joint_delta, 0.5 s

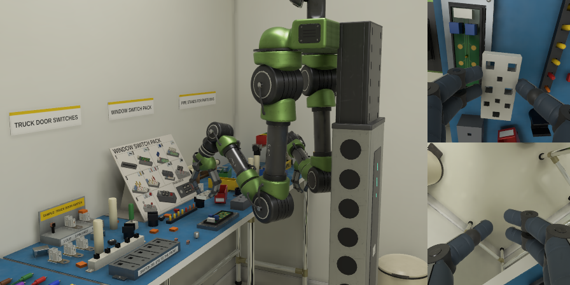R joints 48 -15 127 -40 -101 -113, 219 -480 -3, 0 0 -100, 61 79 0, 13, tips 0 -15 146, 12 14 147, -12 15 147. L joints -27 -3 135 -16 -97 -160, 408 87 94, -4 0 -100, 100 1 -4, 35, tips 0 27 145, 12 -25 146, -12 -25 146. Torso joints 542. Base. Camera -423 1545 545, 47 -87 -16, -88 -48 -1

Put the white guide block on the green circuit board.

R500500500500500500501t500500500i500500500m500500500 L439386519468570581485t500490498i500507498m500507498 B500500500
